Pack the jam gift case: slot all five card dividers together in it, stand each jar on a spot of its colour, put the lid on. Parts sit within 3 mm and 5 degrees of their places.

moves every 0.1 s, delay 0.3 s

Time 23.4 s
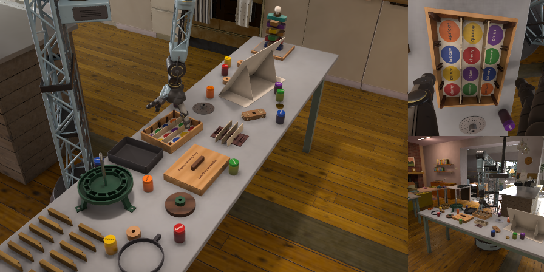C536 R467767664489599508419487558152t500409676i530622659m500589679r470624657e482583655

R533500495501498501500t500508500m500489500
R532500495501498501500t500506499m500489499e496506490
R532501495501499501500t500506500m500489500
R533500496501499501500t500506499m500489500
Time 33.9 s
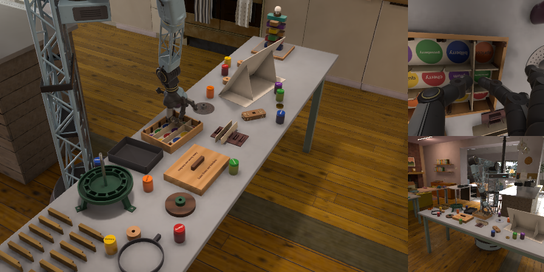C536 R476774676513598515562480575015t500479675i530606671m500517677r470607669e469594630

R537497493500531500500i500507494r500505496e507496510
R538498494499531500500i500504497e508499511
R537500494499530500500e510501514
R538501494500530500500e513500519
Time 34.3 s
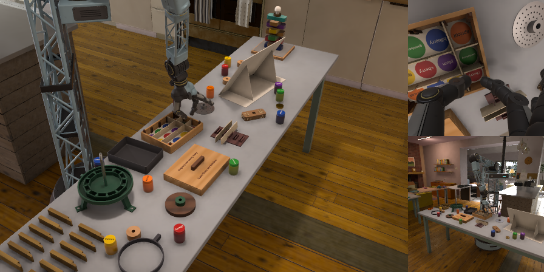C536 R487769674516598510584481551016t500479676i530621660m500519678r470622659e471590633

R538502493500530500500e515501523
R537503494500531500500e516501526
R537504494500530501500e517503529
R537506494500529501500e519505534
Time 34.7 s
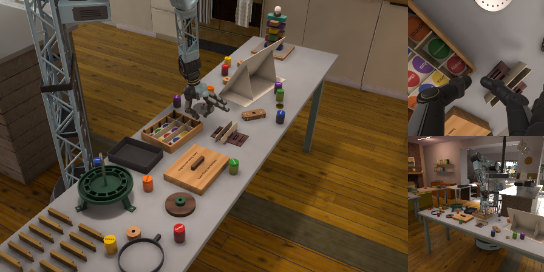C536 R503769671518598502598481510016t500479676i530625657m500519678r470625657e475590640

R536508494499527500500e522506543
R531509495499519500500e520508542
R525507496499510500500e516507537
R515504497e509504522
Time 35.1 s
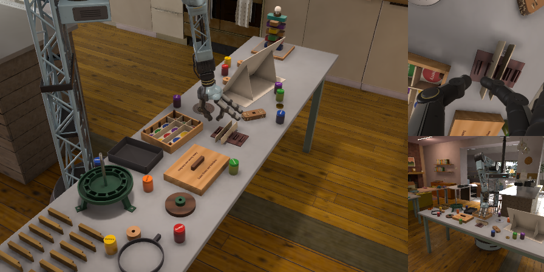C536 R520771668516599494592483464016t500479676i530625657m500519678r470625657e485592657

Re503501508
hold
hold
R502504500
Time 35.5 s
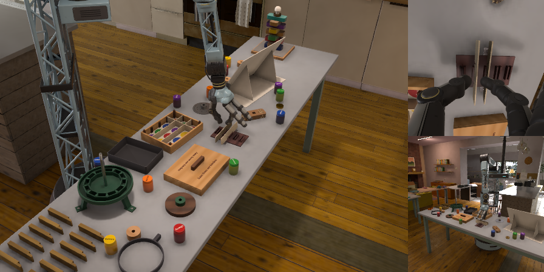C536 R529774667515599491586483452016t500479676i530625657m500519678r470625657e489594668

R503510501500501500500
R502515501
R502516500
R500514500
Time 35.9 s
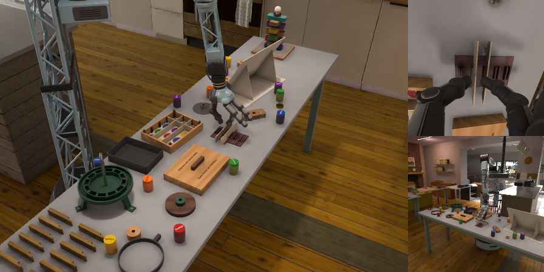C536 R529774667515598491586482452016t500479676i530625657m500519678r470625657e489594668

R499511501
R500505500
hold
hold
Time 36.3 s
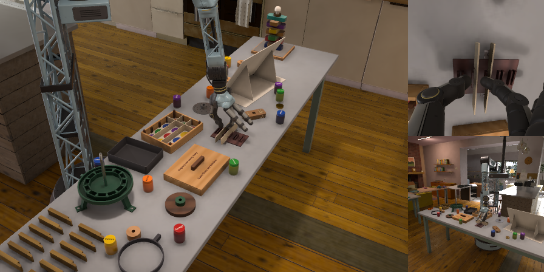C536 R530781667515599491586483451016t500479676i530625657m500519678r470625657e490601668

hold
Rt500504500m500497500
Rt500505500m500495500
Rt500505500m500495500
